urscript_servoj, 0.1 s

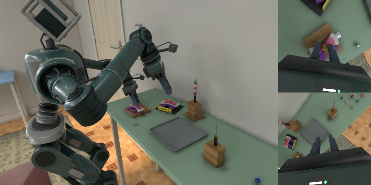R joints 102 80 -74 118 -98 101 59, 417 -404 1057, 38 -18 -91, -42 -91 0, 28. L joints 67 18 -79 110 -124 90 51, 407 -24 837, 24 -17 -96, -58 -82 0, 27. Torso joints 329. Base. Camera 110 -996 1337, 28 87 -39, 94 -34 -8
servoj([1.7723, 1.4030, -1.2923, 2.0557, -1.7022, 1.7695, 1.0296]) # right
rq_move(191) # right
servoj([1.1632, 0.3161, -1.3787, 1.9226, -2.1567, 1.5683, 0.8986]) # left
rq_move(192) # left
set_torso([0.329])
set_base([0.000, 0.000, 0.0000])

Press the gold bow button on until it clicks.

servoj([1.1817, 0.2968, -1.3697, 1.9001, -2.1144, 1.6036, 0.8920]) # left
set_base([0.000, 0.000, 0.0001])
